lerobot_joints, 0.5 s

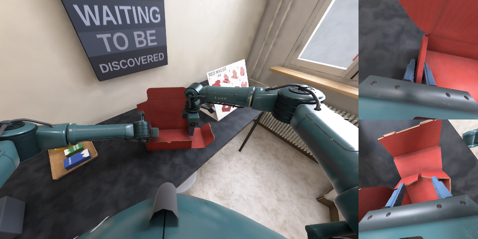R joints 86 23 -99 77 -92 78 -33, 533 -102 74, 3 0 -100, -100 4 -3, 69. L joints 77 30 -105 97 -144 65 -97, 550 117 21, 60 4 -80, -3 -100 -7, 18. Torso joints 323. Base. Camera 106 -7 518, 74 -6 -67, -9 -100 0
{"right_j1.pos": 86.1, "right_j2.pos": 22.8, "right_j3.pos": -98.6, "right_j4.pos": 76.8, "right_j5.pos": -92.5, "right_j6.pos": 78.2, "right_j7.pos": -32.9, "right_grip.pos": 62, "left_j1.pos": 76.7, "left_j2.pos": 30.2, "left_j3.pos": -104.7, "left_j4.pos": 96.9, "left_j5.pos": -143.6, "left_j6.pos": 65.2, "left_j7.pos": -97.3, "left_grip.pos": 16, "t1.pos": 322.8, "forward.pos": 0.0, "left.pos": 0.0, "turn_left.pos": 0.0}

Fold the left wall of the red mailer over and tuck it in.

{"right_j1.pos": 86.7, "right_j2.pos": 24.0, "right_j3.pos": -98.4, "right_j4.pos": 78.5, "right_j5.pos": -91.4, "right_j6.pos": 79.5, "right_j7.pos": -34.2, "right_grip.pos": 64, "left_j1.pos": 75.7, "left_j2.pos": 31.4, "left_j3.pos": -103.8, "left_j4.pos": 97.9, "left_j5.pos": -146.1, "left_j6.pos": 63.0, "left_j7.pos": -93.8, "left_grip.pos": 0, "t1.pos": 320.8, "forward.pos": -0.1, "left.pos": 0.0, "turn_left.pos": 0.0}
